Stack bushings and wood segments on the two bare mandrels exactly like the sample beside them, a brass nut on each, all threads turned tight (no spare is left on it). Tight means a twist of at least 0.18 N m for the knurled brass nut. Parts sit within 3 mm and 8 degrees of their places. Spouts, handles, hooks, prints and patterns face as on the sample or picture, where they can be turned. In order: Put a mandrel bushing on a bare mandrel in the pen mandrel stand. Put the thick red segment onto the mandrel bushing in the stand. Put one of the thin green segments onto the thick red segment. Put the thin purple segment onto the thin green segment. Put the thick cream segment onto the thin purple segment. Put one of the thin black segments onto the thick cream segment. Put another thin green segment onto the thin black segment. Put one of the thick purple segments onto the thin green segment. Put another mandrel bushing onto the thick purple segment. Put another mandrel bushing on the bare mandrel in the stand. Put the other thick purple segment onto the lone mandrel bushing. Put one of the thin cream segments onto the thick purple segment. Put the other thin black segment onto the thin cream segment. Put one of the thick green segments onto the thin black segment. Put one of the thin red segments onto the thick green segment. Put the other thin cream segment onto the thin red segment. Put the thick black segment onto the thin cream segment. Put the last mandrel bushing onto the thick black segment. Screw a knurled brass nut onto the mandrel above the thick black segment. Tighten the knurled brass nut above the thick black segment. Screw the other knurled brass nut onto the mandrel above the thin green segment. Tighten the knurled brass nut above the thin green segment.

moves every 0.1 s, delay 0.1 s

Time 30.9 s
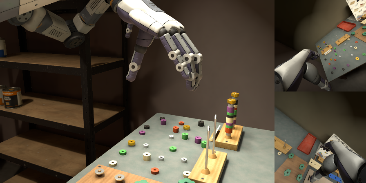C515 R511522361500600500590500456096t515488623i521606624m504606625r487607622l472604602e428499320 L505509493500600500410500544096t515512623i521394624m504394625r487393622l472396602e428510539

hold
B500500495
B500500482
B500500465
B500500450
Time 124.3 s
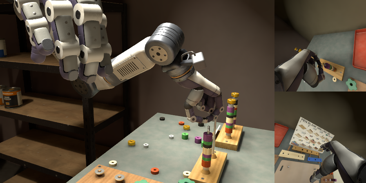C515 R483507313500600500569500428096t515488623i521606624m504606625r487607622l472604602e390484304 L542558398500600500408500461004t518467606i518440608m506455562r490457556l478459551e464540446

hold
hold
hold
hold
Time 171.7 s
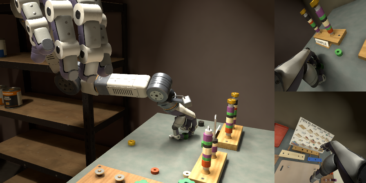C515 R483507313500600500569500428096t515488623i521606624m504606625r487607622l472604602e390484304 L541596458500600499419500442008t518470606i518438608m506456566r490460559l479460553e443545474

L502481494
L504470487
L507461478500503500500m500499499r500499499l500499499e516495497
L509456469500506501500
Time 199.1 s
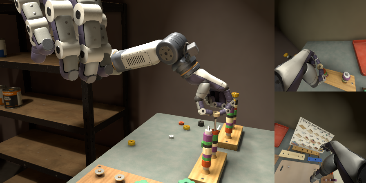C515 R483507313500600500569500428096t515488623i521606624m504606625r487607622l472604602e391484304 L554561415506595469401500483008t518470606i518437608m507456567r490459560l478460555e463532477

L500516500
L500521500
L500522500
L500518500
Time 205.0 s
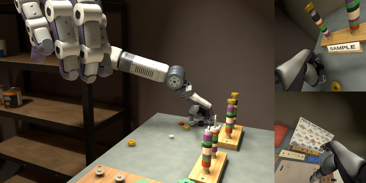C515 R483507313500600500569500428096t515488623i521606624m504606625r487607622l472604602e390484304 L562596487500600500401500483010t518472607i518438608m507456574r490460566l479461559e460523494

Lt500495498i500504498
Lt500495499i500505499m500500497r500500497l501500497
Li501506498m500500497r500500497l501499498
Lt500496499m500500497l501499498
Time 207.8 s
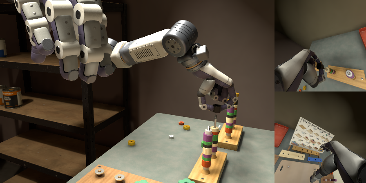C515 R483507313500600500569500428096t515488623i521606624m504606625r487607622l472604602e391484304 L554557416500600500401500483008t518470607i518438608m507455563r490457556l478458551e474525472

L500500500
L500502500
L500504500
L500506500
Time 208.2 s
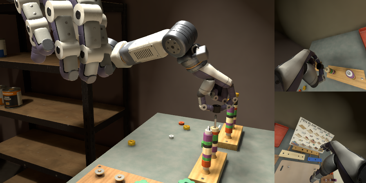C515 R483507313500600500569500428096t515488623i521606624m504606625r487607622l472604602e391484304 L554557416500600500401500483008t518470607i518438608m507455563r490457556l478458551e474525472

L500506500
L499505500
L499505500
L500506500
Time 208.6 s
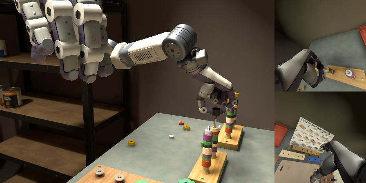C515 R483507313500600500569500428096t515488623i521606624m504606625r487607622l472604602e390484304 L554559416500600500401500483008t518470607i518438608m507455563r490457556l478458551e473526472

L500510500
L500514500498500500500
L500516500494500499500
L500515500491500498500
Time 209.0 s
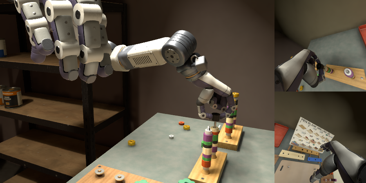C515 R483507313500600500569500428096t515488623i521606624m504606625r487607622l472604602e390484304 L554564416500600498401500483008t518470607i518438608m507455563r490457556l478458551e472527472

L500513501491500498500
L500509501494500499500
hold
L500501500499500500500
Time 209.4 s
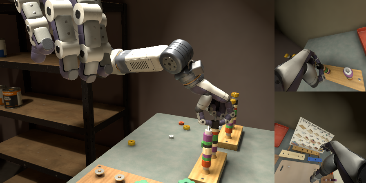C515 R483507314500600500569500428096t515488623i521606624m504606625r487607622l472604602e390484304 L554568415502599488401500483008t518470607i518438608m507455563r490457556l478458551e468530475

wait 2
Lt500497498i501505498
Lt500499499i500502499
Lt500501500i500499500
L500501500t500504501i500497500
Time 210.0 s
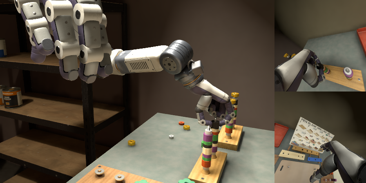C515 R483507313500600500569500428096t515488623i521606624m504606625r487607622l472604602e390484304 L554568415502599487401500483008t518470606i518437608m507455563r490457556l478458551e468530475

Lt499506501i499495500
Lt499507501i499493499m500501505r500500503l501502502
Lt499503499i499496499m500501506r500501504l500501503
Li500498500m500500506r500502507l501502506
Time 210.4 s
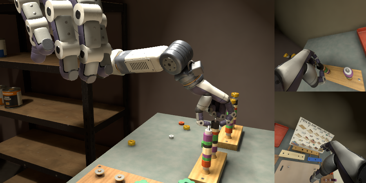C515 R483507313500600500569500428096t515488623i521606624m504606625r487607622l472604602e390484304 L554568415502599487401500483017t517476607i517432608m507455564r490457556l478459552e468530475

Lt500499499m500500506r500501504
L500499500m500500505r500499504l500500503
L500499502m500501504r500500502l500500502
L497499509501500500500r500500502l500500502
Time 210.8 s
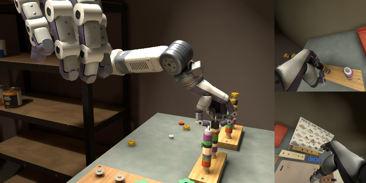C515 R483507313500600500569500428096t515488623i521606624m504606625r487607622l472604602e390484304 L554568415502599487401500483018t517476606i517430608m507456572r490459563l479461557e468530475

L494502518502500500500
L487507531504500501500r500501501
L481512541506500501500r500501501
L475518546507500501500e478492538
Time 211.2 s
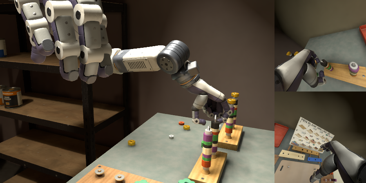C515 R483507313500600500569500428096t515488623i521606624m504606625r487607622l472604602e390484304 L551569422502599490401500483017t517476606i517430608m507457574r490459565l478461559e465529480

L473521546506500501500t500498500i500501500
L472524545504500501500t500497499i500503499
L472526544503500501500t500497500i500503500r500500501
L472528543i500502499r501500500
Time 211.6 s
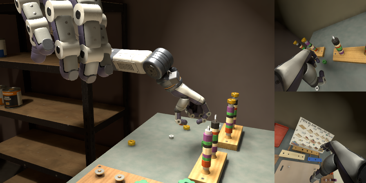C515 R483507314500600500569500428096t515488623i521606624m504606625r487607622l472604602e391484304 L541577440501600498401500483016t517475606i517431608m507457574r490460565l478461559e455526495

L475527539501501500500i500501500r500500501
L481524530i500502499r500500499
L488519519t500501500i500500501r499500500e485498509
L494511509t501500500
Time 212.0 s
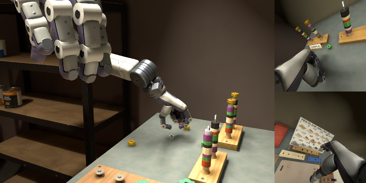C515 R483507314500600500569500428096t515488623i521606624m504606625r487607622l472604602e391484304 L531588456500600499401500484012t517473606i517434607m507457574r490460566l478461559e442525503

L498505503r500500501
hold
hold
hold
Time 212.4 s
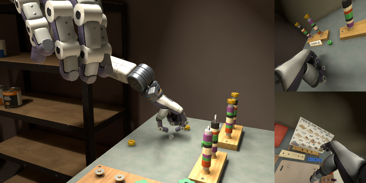C515 R483507313500600500569500428096t515488623i521606624m504606625r487607622l472604602e391484304 L530590458500600500401500484013t518473606i517433608m507457574r490460566l478461559e440525505

L500506500t499500500
L500512499
L500515499
L500513500
L500510501
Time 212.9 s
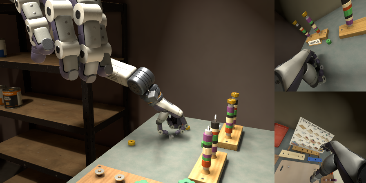C515 R483507313500600500569500428096t515488623i521606624m504606625r487607622l472604602e391484304 L530594458500600499401500484012t517473606i517433608m507457574r490460566l478461559e440527503

L500508500
hold
hold
hold
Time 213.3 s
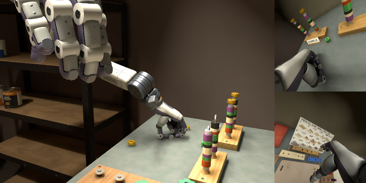C515 R483507314500600500569500428096t515488623i521606624m504606625r487607622l472604602e391484304 L530597458500600500401500484012t517472606i517434608m507457574r490460566l478461559e440528502

Lt501495500i501505500
hold
hold
Lt500498500i500505500
hold
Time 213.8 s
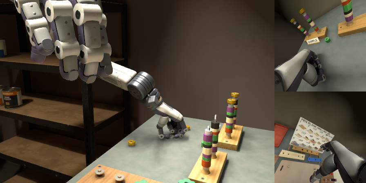C515 R483507313500600500569500428096t515488623i521606624m504606625r487607622l472604602e391484304 L530597458500600499401500484006t518468606i518438607m507457574r490460566l478461559e440528502

Lt500502500i499500500
Lt500500499i500501499r500500499
Lt500497498i500503498m500500497r500500497l501500498
Lt500497498
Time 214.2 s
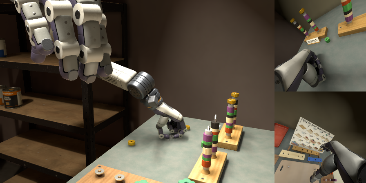C515 R483507313500600500569500428096t515488623i521606624m504606625r487607622l472604602e391484304 L530597458500600499401500484006t518469606i518439607m507457574r490460566l478461559e440528502

Lt500496499i501505499m500500497r500500497l501500497
Lm500500497r500500497
Lm500500497r500500497l501500498
Lm500500497r500500497l500500498
